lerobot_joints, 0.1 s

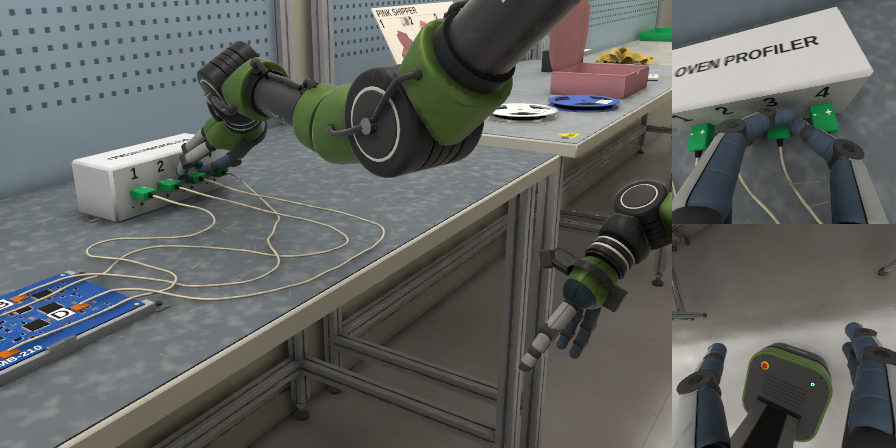R joints -8 -6 89 58 -83 65, 431 -37 682, 21 34 -92, 33 -91 -26, 126, tips 0 -75 146, 12 74 147, -12 74 147. L joints 8 40 57 31 -58 66, 860 321 911, 68 34 -65, 25 -94 -24, 3, tips 0 11 143, 12 3 139, -12 -23 147. Torso joints 585. Camera -178 629 1190, 83 -44 -33, -48 -88 -3
{"right_j1.pos": -7.7, "right_j2.pos": -6.4, "right_j3.pos": 89.1, "right_j4.pos": 58.0, "right_j5.pos": -82.6, "right_j6.pos": 65.2, "right_grip.pos": 100, "right_thumb_x.pos": 0.0, "right_thumb_y.pos": -74.8, "right_thumb_z.pos": 145.6, "right_index_x.pos": 11.5, "right_index_y.pos": 73.6, "right_index_z.pos": 146.7, "right_middle_x.pos": -11.5, "right_middle_y.pos": 73.6, "right_middle_z.pos": 146.7, "left_j1.pos": 8.4, "left_j2.pos": 40.5, "left_j3.pos": 57.0, "left_j4.pos": 30.9, "left_j5.pos": -57.9, "left_j6.pos": 65.7, "left_grip.pos": 3, "left_thumb_x.pos": 0.0, "left_thumb_y.pos": 11.0, "left_thumb_z.pos": 142.6, "left_index_x.pos": 11.5, "left_index_y.pos": 3.4, "left_index_z.pos": 138.9, "left_middle_x.pos": -11.5, "left_middle_y.pos": -22.6, "left_middle_z.pos": 146.7, "t1.pos": 584.8}

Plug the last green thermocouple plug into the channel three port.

{"right_j1.pos": -7.7, "right_j2.pos": -6.4, "right_j3.pos": 89.1, "right_j4.pos": 58.0, "right_j5.pos": -82.6, "right_j6.pos": 65.2, "right_grip.pos": 100, "right_thumb_x.pos": 0.0, "right_thumb_y.pos": -74.8, "right_thumb_z.pos": 145.6, "right_index_x.pos": 11.5, "right_index_y.pos": 73.6, "right_index_z.pos": 146.8, "right_middle_x.pos": -11.5, "right_middle_y.pos": 73.6, "right_middle_z.pos": 146.8, "left_j1.pos": 8.4, "left_j2.pos": 39.8, "left_j3.pos": 58.0, "left_j4.pos": 31.1, "left_j5.pos": -57.9, "left_j6.pos": 65.4, "left_grip.pos": 3, "left_thumb_x.pos": 0.0, "left_thumb_y.pos": 12.0, "left_thumb_z.pos": 142.6, "left_index_x.pos": 11.5, "left_index_y.pos": 1.4, "left_index_z.pos": 138.9, "left_middle_x.pos": -11.5, "left_middle_y.pos": -23.6, "left_middle_z.pos": 146.7, "t1.pos": 584.7}
